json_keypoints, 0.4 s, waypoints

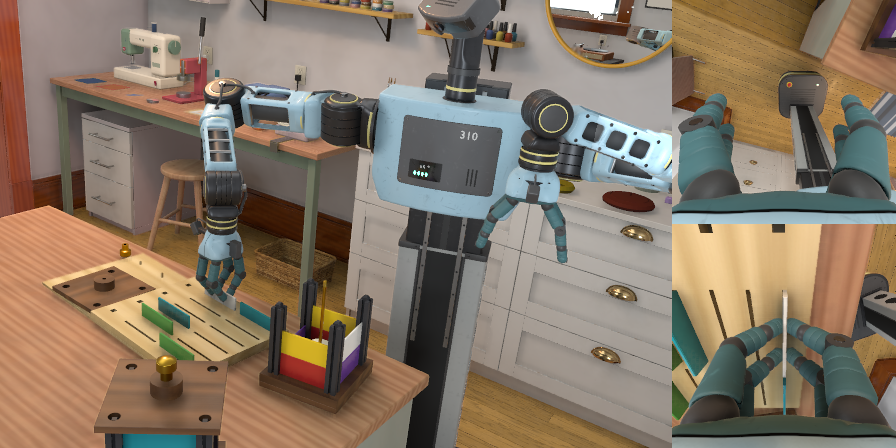R 329 -395 45, 1 0 -100, -90 43 -1, 0, tips 19 -6 131, 19 8 131, -19 7 131, -19 -6 131. L 370 168 277, 0 0 -100, 0 -100 0, 112, tips 19 66 131, 19 -66 131, -19 -66 131, -19 66 131. Base. Camera 1513 147 712, -90 -24 -36, -28 96 8
{"right": {"points": [328.4, -394.7, 165.0, 338.1, -399.0, 45.1, 320.0, -390.4, 45.0], "thumb": [18.5, -5.8, 130.8], "index": [18.6, 7.9, 130.7], "middle": [-18.6, 7.3, 131.2], "ring": [-18.6, -6.4, 130.7]}, "left": {"points": [370.0, 168.1, 397.5, 369.8, 102.5, 277.4, 369.8, 234.2, 277.6], "thumb": [18.6, 66.1, 131.0], "index": [18.6, -66.1, 131.0], "middle": [-18.6, -66.1, 131.0], "ring": [-18.6, 66.1, 131.0]}, "base": [0.0, 0.0, 0.000]}

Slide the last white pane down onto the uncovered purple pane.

{"right": {"points": [328.9, -394.3, 183.2, 338.6, -398.5, 63.3, 320.5, -390.0, 63.2], "thumb": [18.5, 15.1, 118.7], "index": [18.6, -21.7, 111.3], "middle": [-18.6, -24.0, 109.9], "ring": [-18.6, 21.3, 111.9]}, "left": {"points": [369.8, 168.3, 397.5, 369.8, 102.6, 277.4, 369.8, 234.3, 277.6]}, "base": [-0.2, -0.1, 0.000]}
